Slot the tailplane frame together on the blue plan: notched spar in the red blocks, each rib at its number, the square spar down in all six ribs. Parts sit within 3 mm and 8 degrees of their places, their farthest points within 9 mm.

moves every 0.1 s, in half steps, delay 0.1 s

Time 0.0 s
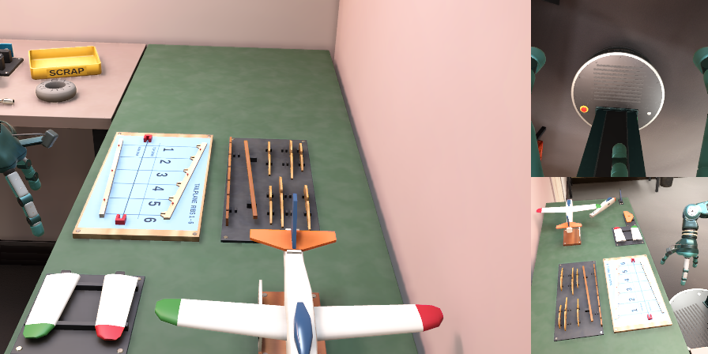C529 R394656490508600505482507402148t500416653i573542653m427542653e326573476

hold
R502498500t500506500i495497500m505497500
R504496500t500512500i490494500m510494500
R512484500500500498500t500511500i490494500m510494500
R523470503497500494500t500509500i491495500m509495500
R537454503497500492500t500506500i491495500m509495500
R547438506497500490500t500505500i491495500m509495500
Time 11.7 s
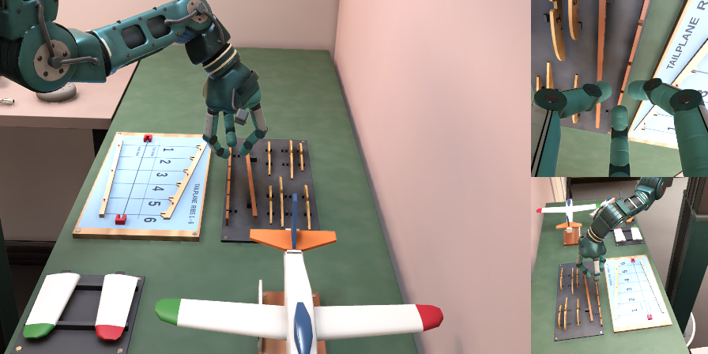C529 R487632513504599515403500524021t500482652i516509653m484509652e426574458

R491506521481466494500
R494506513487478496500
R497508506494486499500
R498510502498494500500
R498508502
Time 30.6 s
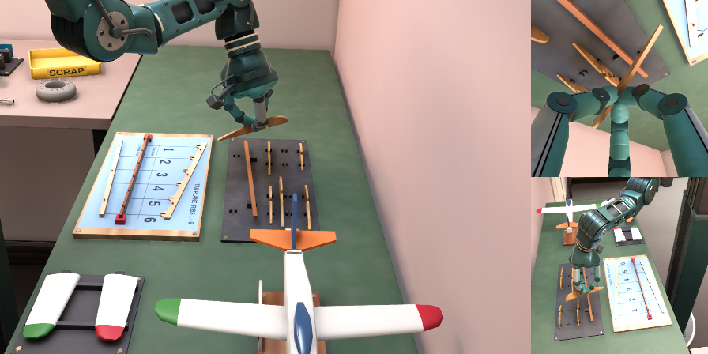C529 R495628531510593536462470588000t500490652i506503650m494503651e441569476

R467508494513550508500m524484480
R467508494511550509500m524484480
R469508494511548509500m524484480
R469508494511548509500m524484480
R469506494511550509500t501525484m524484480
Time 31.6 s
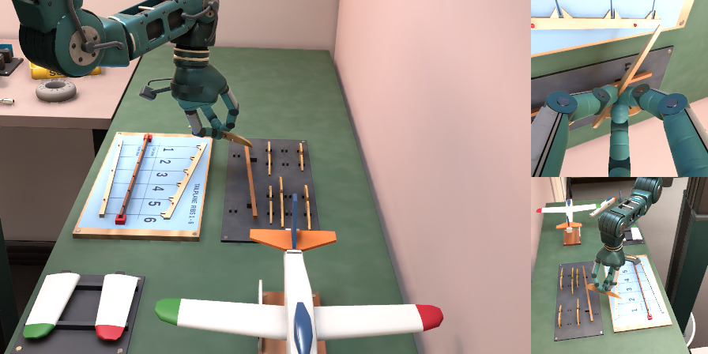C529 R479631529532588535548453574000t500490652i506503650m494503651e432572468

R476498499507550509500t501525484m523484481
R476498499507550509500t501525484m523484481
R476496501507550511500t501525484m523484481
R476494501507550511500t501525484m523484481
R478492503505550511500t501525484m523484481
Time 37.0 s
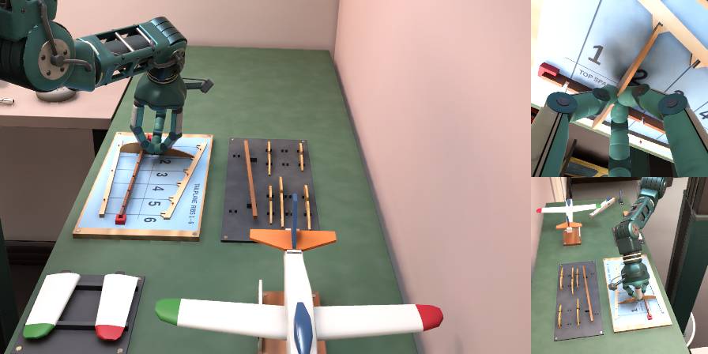C529 R450643532486599503501503400000t500491652i506503650m494503651e424574457

R500508498t501525484m520482483
R500508498t501525484m520482483
R498508498t501525484m520482483
Rt501525484i476486479m520482483
R500504498t501525484m520482483
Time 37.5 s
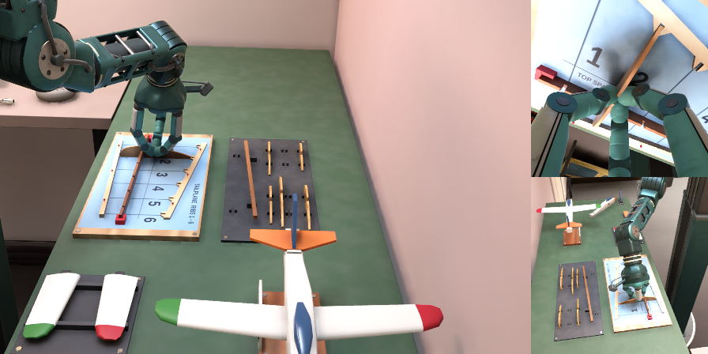C529 R449645532486599503501503400000t500491652i506503650m494503651e424574458

Rt501525484m520482483
Rt501525484m520482483
Rt501525484m520482483
Rt501525484m520482483
Rt501525484i475485479m519482483
R502500500t501519489i481488485m516487488
Rt500507497i493496496m505495497
Rt500499500i501500500m499500500
Rt500499500i501501500
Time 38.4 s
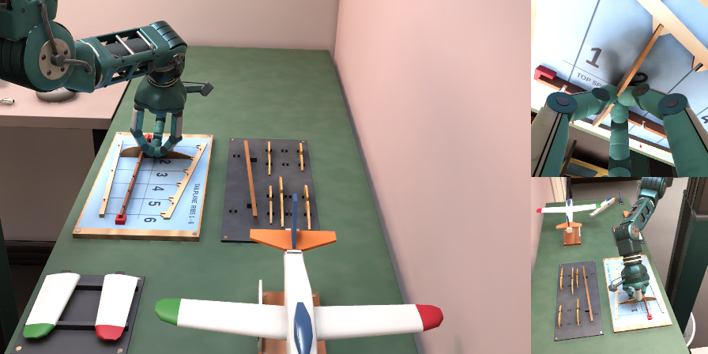C529 R450645532486599503501503400000t500490652i506503650m494503652e424574458

R502502500t500499499i501501499m499501499
Rt500499499i502501499m498501499
Rt500496499i504502500m494503500
Rt500495500i505503502m493504501
Ri505503502m493504501
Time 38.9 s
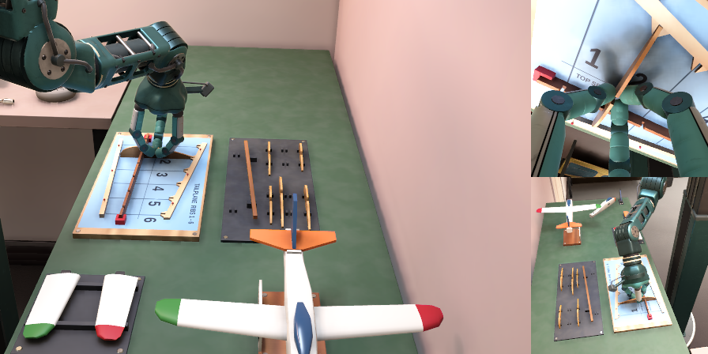C529 R450645532486599503501503400006t500486652i509505650m491505651e425574458

Rt500499501m497502501
hold
Rt500501500
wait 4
R502500500
hold
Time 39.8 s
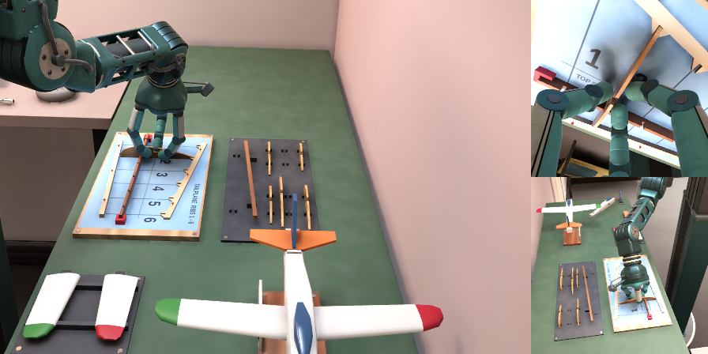C529 R450645532486599503501503400016t500484652i514508652m485509652e425574458

hold
hold
R500494500
R500488500
R500482498
R498480498t500502500i498499500m502499500
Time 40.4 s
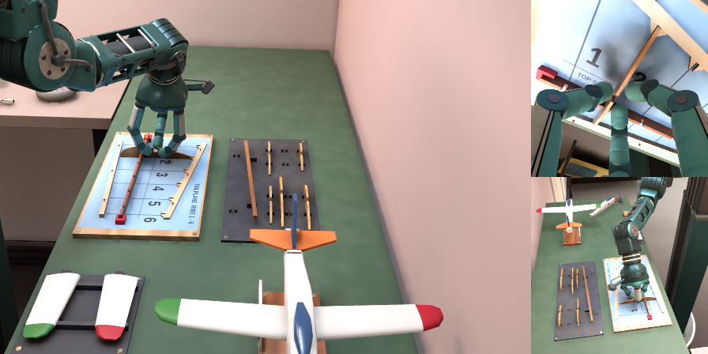C529 R450643532486599503501503400016t500484652i514508652m485509652e424574458

R494484503500500498500t500505500i496498500m504498500
R489492505500500496500
R485496508501500492500t500501500i499500500m501499500
R481496508501500490500t500506497i492495496m508495496
R483496508501500490500t500501500i499499500m502499500
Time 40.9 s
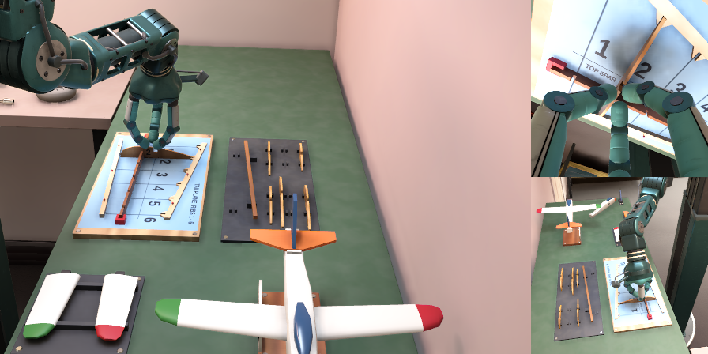C529 R448640533490599503501503400009t500488652i511506652m488507652e423574456

R487496506t500504498i494497497m506497497
R492498503500500496500t500509496i489493493m512493493
Rt500499501i502501501m499501501
Rt500500501i499500500m501500500
hold
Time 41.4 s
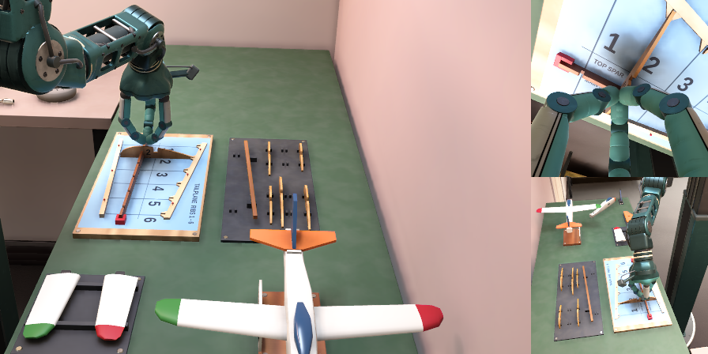C529 R445640534495600503501503400001t500491651i507504651m493504651e423574455

Rt500499501i502501501m498501501
R500506500
R500510500
R500510500
R500510498
R500514498
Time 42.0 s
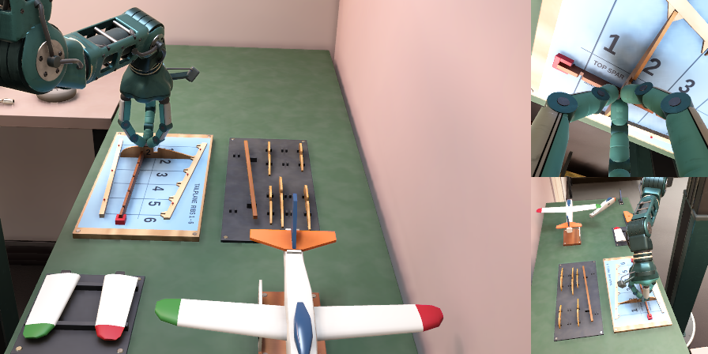C529 R445641534495600503501503400004t500490653i509505652m491505652e423574455

Ri501500501
R500514498m499500502
Ri501500502
hold
hold
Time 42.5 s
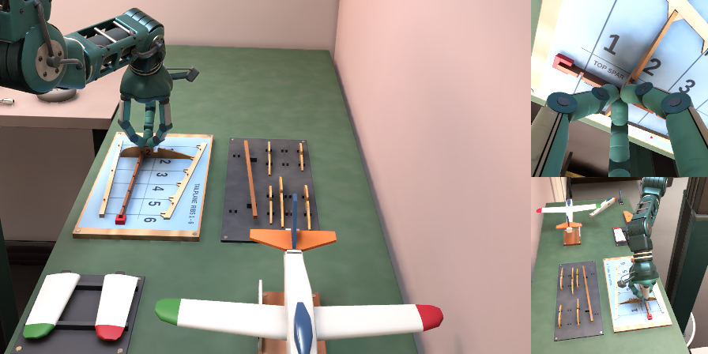C529 R445641534495600503501503400004t500490653i509505652m491505652e423574455

R500510496
R500504496t500497500i504502502m496502502
R500496498t500492500i509505502m491505502
R502486498i511506502m490506502
R511482495498502500500i507504500m492504500
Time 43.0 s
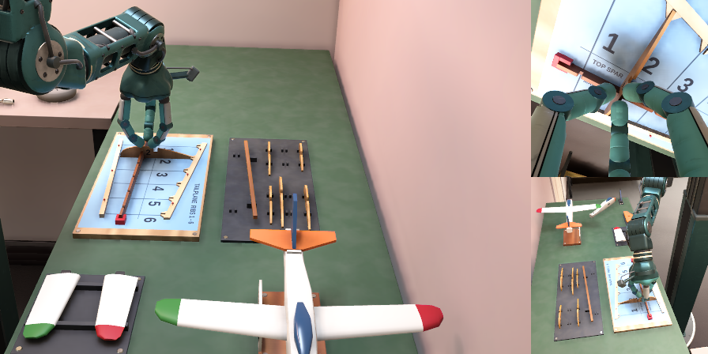C529 R445640534495600503501503400014t500485653i513508654m487508653e423574455

R527482491496506500500i502501499m498501499
R548488484494512499500i499499499m501499499
R568494477492516497500
R583498471490518497500
R595500468488520498500
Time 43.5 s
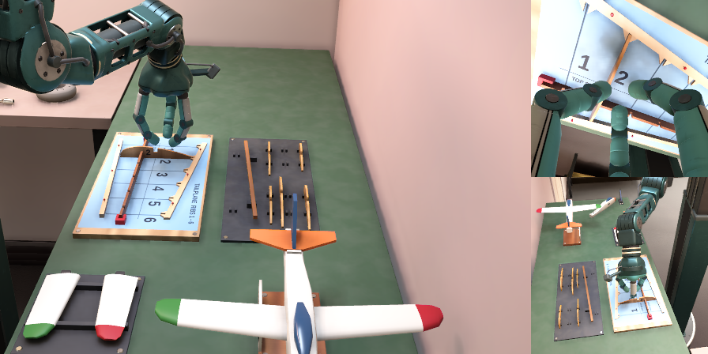C529 R457637529496600498492498400021t500482653i517510653m483510653e424574456

R600500465486522498500
R600498465485524496500
R600498465485524496500
R598500465485522496500
R600498465485522496500
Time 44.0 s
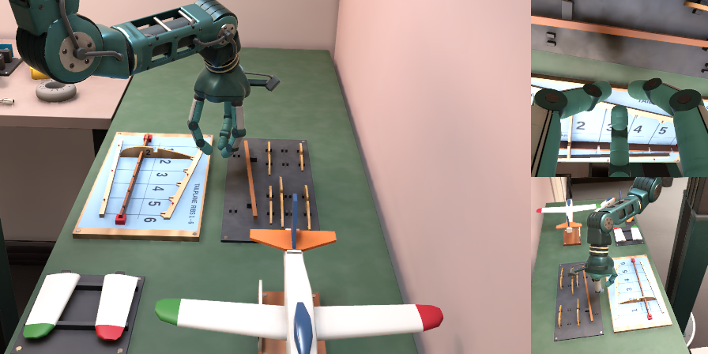C529 R483637520496599487471486405021t500482653i516509653m484509653e432573464

R598498465486522498500
R589498469486520498500
R577500474488518498500
R558502481492512497500
R539504487496508497500
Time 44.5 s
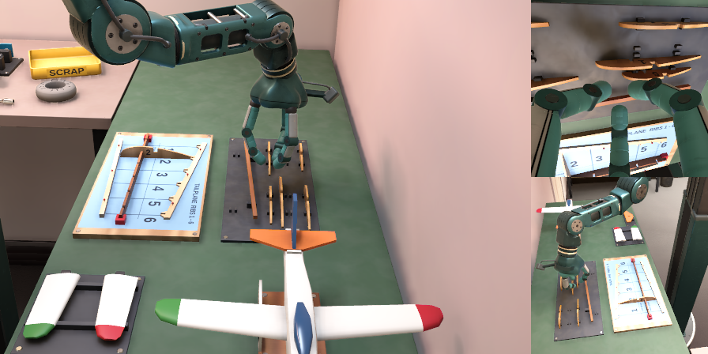C529 R507637512494597476454476414021t500482653i516509653m484509653e447568472

R517506494
R506506497
R500506498
R500506500
hold
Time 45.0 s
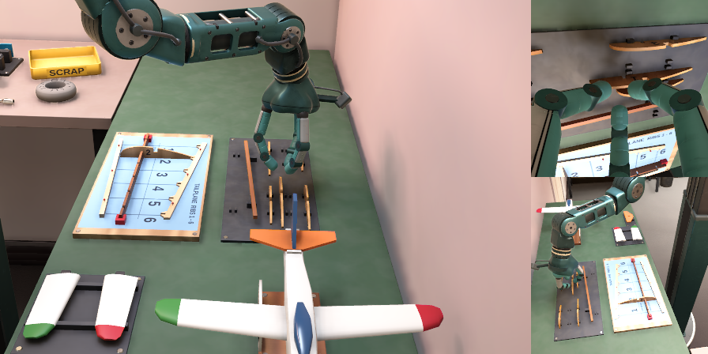C529 R510638510494597475452475416021t500482653i516509653m484509653e451566474

hold
hold
R498508500
R498516498
R498520498
R500522500
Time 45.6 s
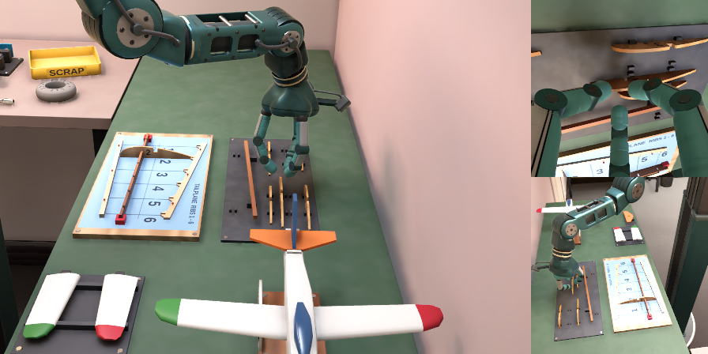C529 R510640510494597475452475416021t500482653i516509653m484509653e451566474

R500522500
R500520500
R500516500
R500510500
hold
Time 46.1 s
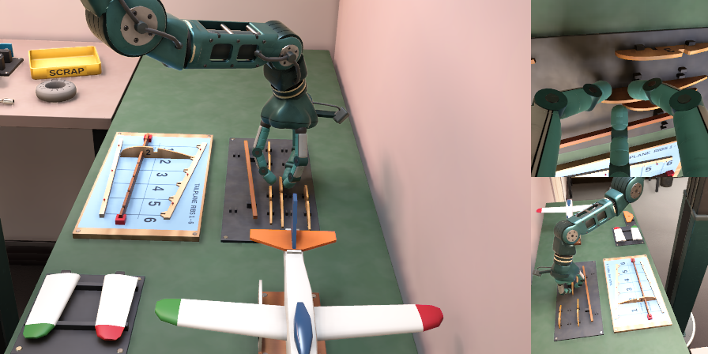C529 R510645510494597475452475416021t500482653i516509653m484509653e452566475

R502502500
Rt500503500i497498500m503498500
R500500500t500505500i495497500m505497500
Rt500505500
Rt500505500i495497500m505497500
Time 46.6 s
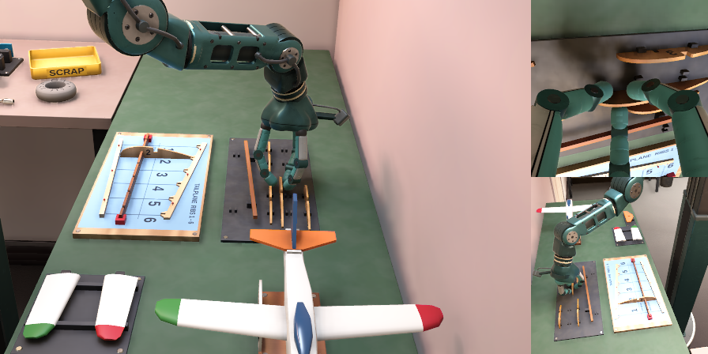C529 R510646510495597475452475416016t500484653i514508653m486508653e453566475

Rt500505500i495497500m505497500
Rt500505500i495497500m505497500
Rt500501500i494497499m501499499
Rt500505498i493496496m508495496
Rt500514492i482490488m520489487
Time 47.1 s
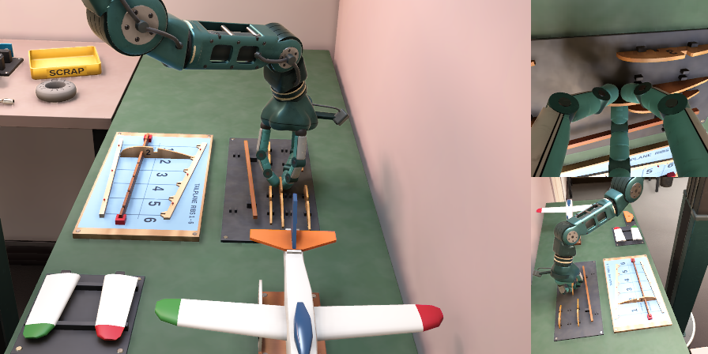C529 R510646510495597475452475416005t500490653i509505654m490506654e453566475

Rt500522486i474485478m529483478
Rt500523484i472484475m531482474
Ri473484476
Rt500521486
hold
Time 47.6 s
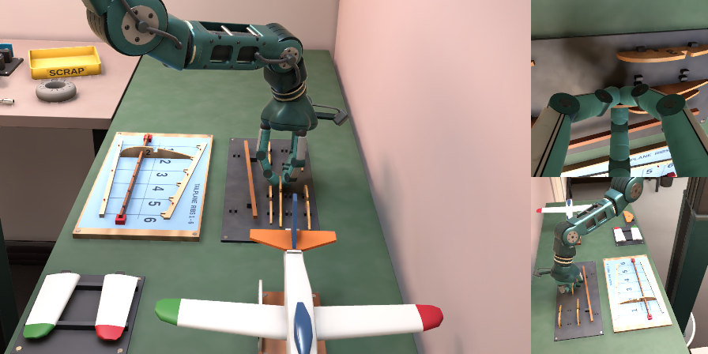C529 R510646510494597475452475416000t500494651i506503651m491505653e453566475

hold
R500494500
R500486500
R500476500
R500470500
R496466500
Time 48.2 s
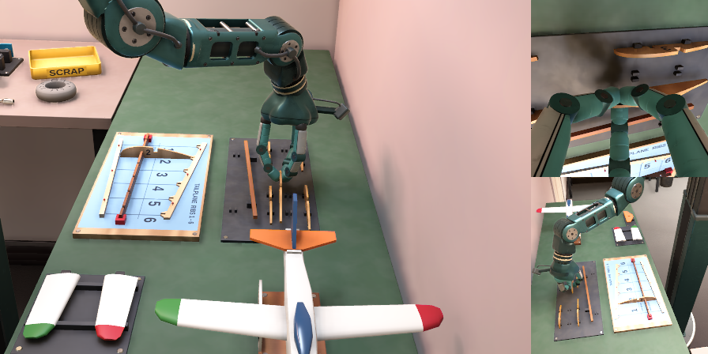C529 R510642510495597475452475416000t500494651i506503651m491505653e452566474

R492466503498496500500
R481472508498488500500
R472478516500480502500
R456488522500474502500
R449496527500468502500
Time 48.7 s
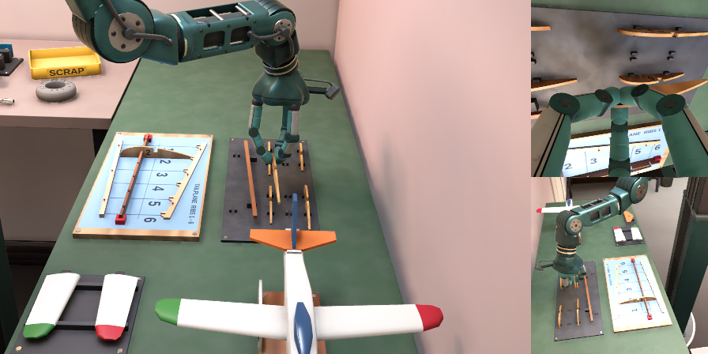C529 R505635512497597474461475411000t500494651i506503651m491505653e448568473

R441500530500464502500
R439498530502462502500
R439498530502462502500
R439498530500462502500
R439500532500462502500
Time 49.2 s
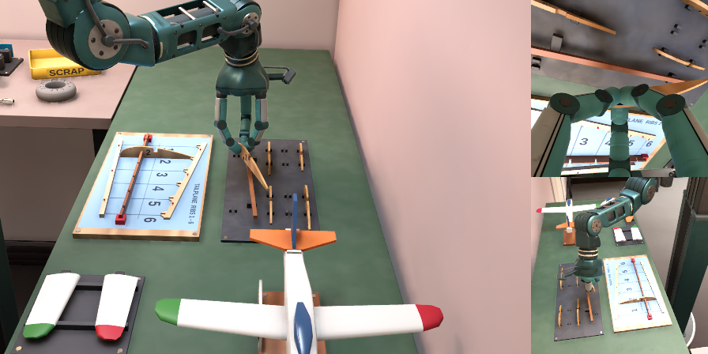C529 R490635520505597475493475403000t500494651i506503651m491505653e440570471

R441500530500462502500
R441498530502464502500
R439498530502464502500
R439498532502462502500
R439500530500462502500
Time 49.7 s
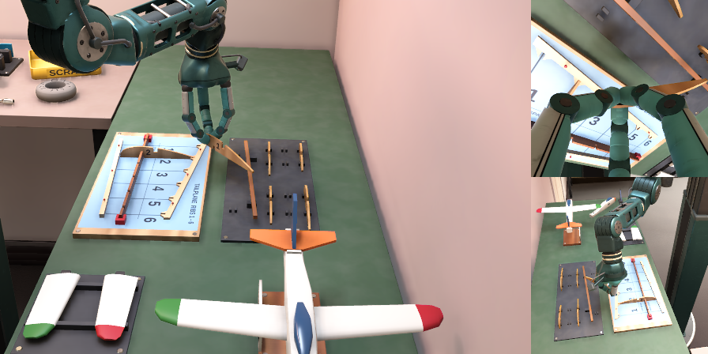C529 R474634529512597479527476407000t500494651i506503651m491505653e434571470

R439500530500462502500
R439498530500462502500
R441498530500462502500
R441498530502462502500
R439498530502462504500
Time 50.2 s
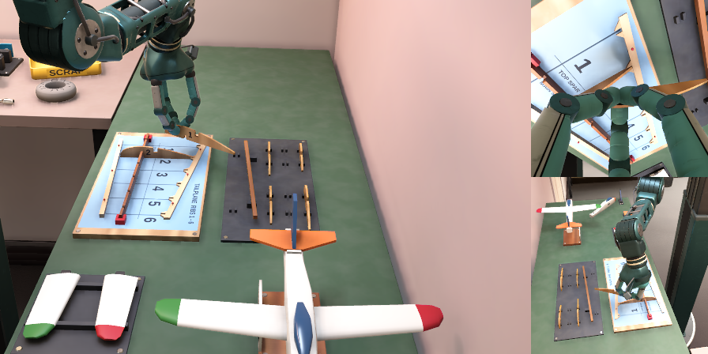C529 R458634537518597484558476422000t500494651i506503651m491505653e431572472

R441498528500464502500
R443498529500464502500
R445500527500464502500
R453502524500470502500
R462506519500478502500
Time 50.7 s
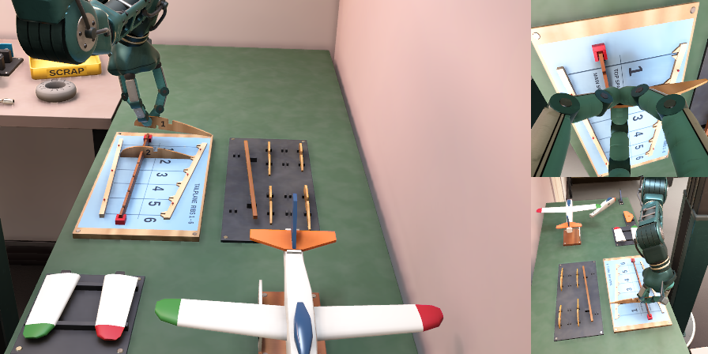C529 R443634544521597492581478446000t500494651i506503651m491505653e428571476

R475512511500486502500
R487516506502492502500
R496518502
R500518500500498500500
R500516500
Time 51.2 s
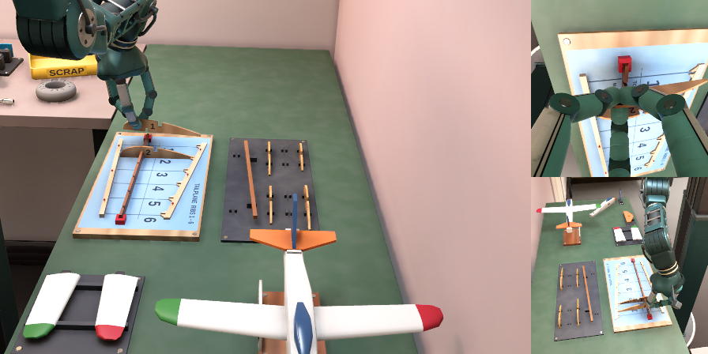C529 R438637547521598494586479453000t500494651i506503651m491505653e428570478

R500512500
hold
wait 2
R498502498
R498504498500500498500
R498504498
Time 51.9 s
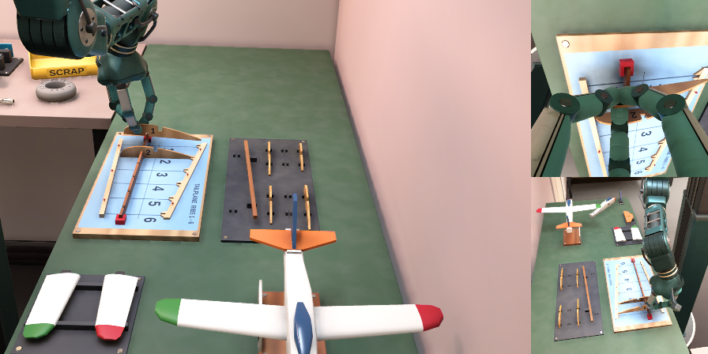C529 R438640547521598494586479454000t500494651i506503651m491505653e428570478

R496504499500500498500
R498504498
R500506500
R500506500
R500506500
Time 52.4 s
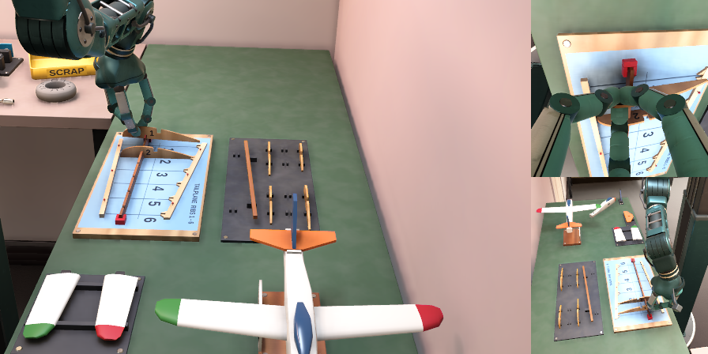C529 R438641546523597494586477454000t500494651i506503651m491505653e427570478

R500506500
R500506500
R500506500
R500506500
R500506500
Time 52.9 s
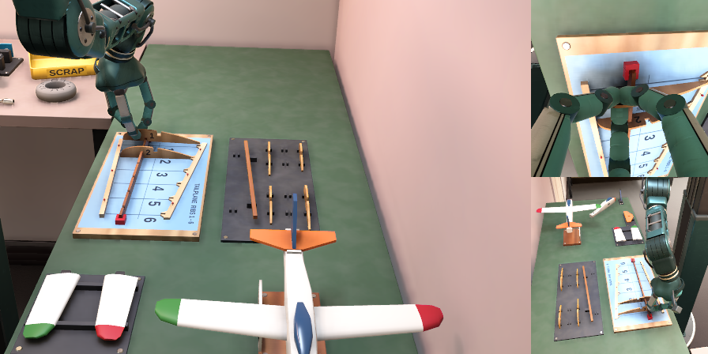C529 R438642547523597494586477454000t500494651i506503651m491505653e427570478

R500506500
hold
R500504500
hold
hold
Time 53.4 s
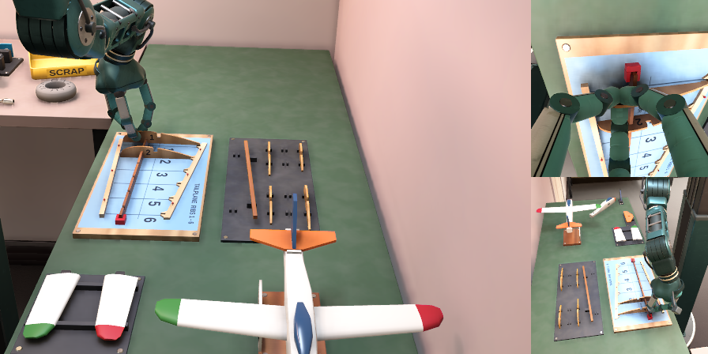C529 R438643547523597494586477454000t500494651i506503651m491505653e427570479

hold
R502500500500498502500
hold
R502500500500496504500
R502500500501496506500
R502500500501496506500
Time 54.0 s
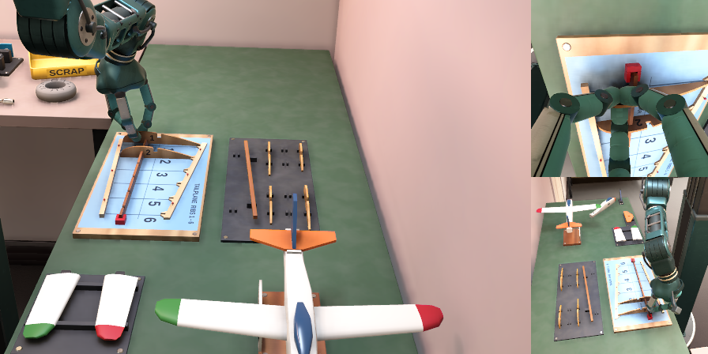C529 R438643546521598494587479455000t500494651i505503651m491505653e428570479

R502500500501496506500
hold
hold
hold
R502500500t500520487i474485478m530483476
Rt500513491i481489485m523487483
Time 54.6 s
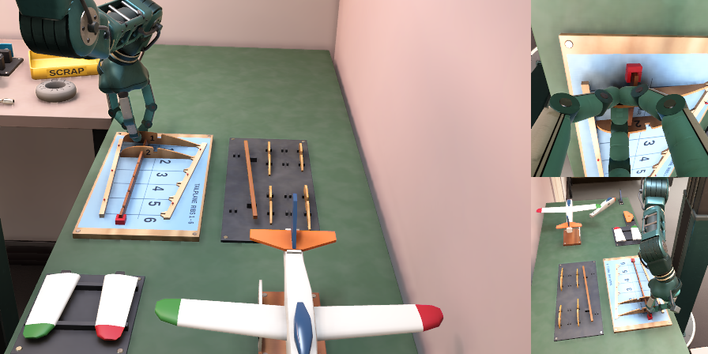C529 R438643546517598495589482457000t500493651i505503651m491505653e428570479

Rt500500498i496498496m508496494
Rt500491501i507504501m496502499
Rt500490502i509505502m495503500
Rt500490502i510506502m495503500
Rt500495501
Rt500499500i503502500m499501500
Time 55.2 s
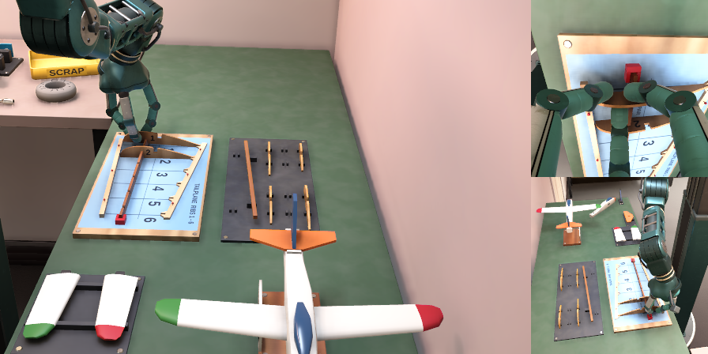C529 R438643546517598495589482457017t500482652i513508652m486508652e428570479

Rt500501500i502501501
Rt500502500
Ri500500501
R502500500
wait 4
R500496500
R500488500
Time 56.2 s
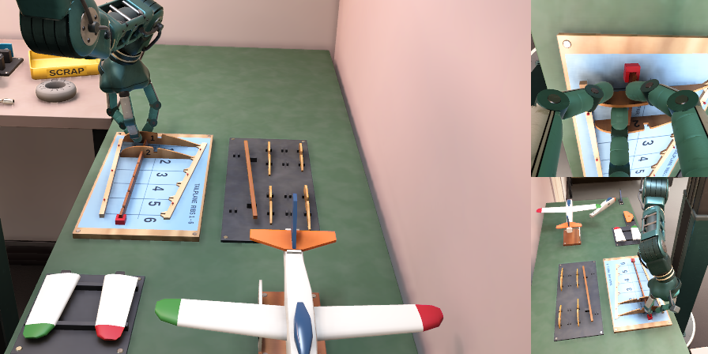C529 R438643546517598495589482457017t500484652i514508653m485509652e429570479

R500480500
R502476500t500503500i497498500m502499500
R506484497500500504500t500505500i495497499m504498500
R510494497499500508500
R518498496500500514500t500503500i497498500m504498500
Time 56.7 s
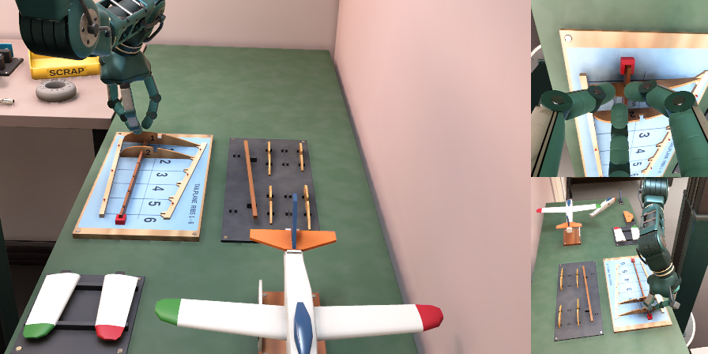C529 R439639546516599496589484457011t500487652i512507653m487507652e429570478

R522498495500500518500t500503499i496498498m504498498
R525498493499500520500t500508496i489494494m510494494
R523498493499500520500t500501499i498499499m501499499
R520498496500500518500t500504498i495497497m505497498
R514498496500500512500t500501500i499499500m501500500
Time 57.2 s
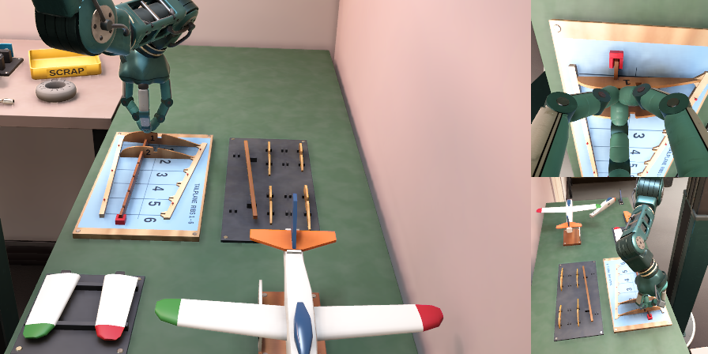C529 R444639545499600495591499457001t500491651i507504651m492505650e434569480

Rt500503499i497498498m503498499
Rt500501500i499499500m501500500
Rt500498501i502501502m498501502
hold
R500502500i502501501
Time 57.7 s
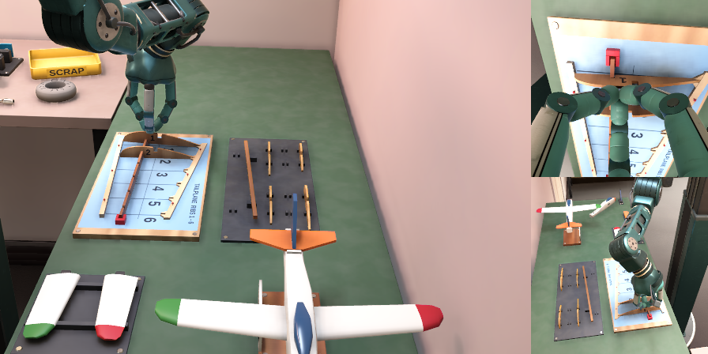C529 R445638544495600495591502458003t500490652i508505652m491505652e436568482

R500506500
R500510500
R500510500
R500512498
R498512500
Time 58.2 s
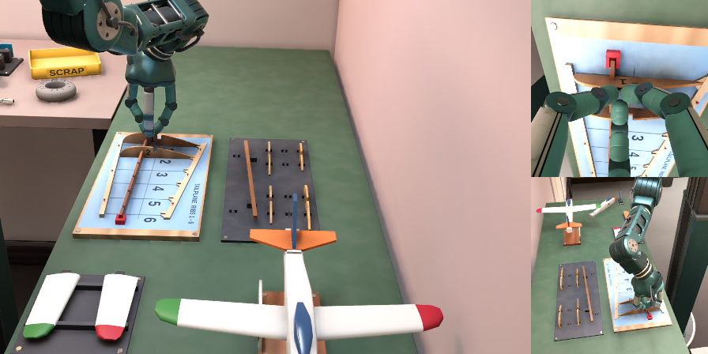C529 R445640544495600495590502458005t500490652i509505652m491505652e436568482

R498512498t500499501
R500510496
R500514496
R500516496t500498501i501501501
hold
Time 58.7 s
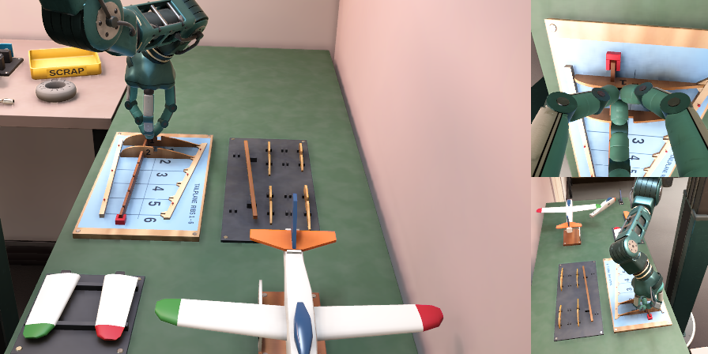C529 R445641544495600496591503458004t500491652i509505652m491505652e436568482

hold
R500510496t500497502i502501502
R499504494t500493502i505503502m497502500
R500494496t500487502i511506502m494504500
R500486498498502500500t500486502i512507502
R506482499500506500500t500493500i508505500
